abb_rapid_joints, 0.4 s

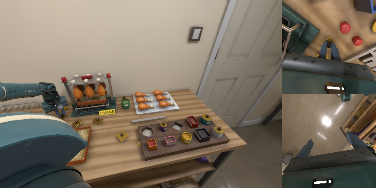R joints 143 81 -111 112 -70 116 -146, 330 -399 330, 0 0 -100, 0 100 0, 110. L joints 58 100 -92 69 -79 53 -138, 238 741 26, 5 16 -99, -96 28 0, 14. Torso joints 338. Base. Head 34 34. Camera 102 50 524, 68 46 -57, 56 -83 0
T_ROB_R: MoveAbsJ [142.9,80.9,-111.3,111.6,-70.1,115.5,-146.3], vmax, fine, tool0;
T_ROB_R: g_MoveTo 110.0;
T_ROB_L: MoveAbsJ [58.3,99.9,-92.2,69.4,-78.8,53.3,-137.9], vmax, fine, tool0;
T_ROB_L: g_MoveTo 13.7;
Set_torso [338.5];
Set_base [0.0,0.0,0.0];
Set_head [34.3,34.5];

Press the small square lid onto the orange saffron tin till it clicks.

T_ROB_R: MoveAbsJ [142.8,81.0,-111.3,111.6,-70.2,115.5,-146.3], vmax, fine, tool0;
T_ROB_L: MoveAbsJ [62.1,102.4,-91.0,72.4,-82.1,57.6,-136.4], vmax, fine, tool0;
T_ROB_L: g_MoveTo 0.0;
Set_base [0.0,-0.1,0.0];
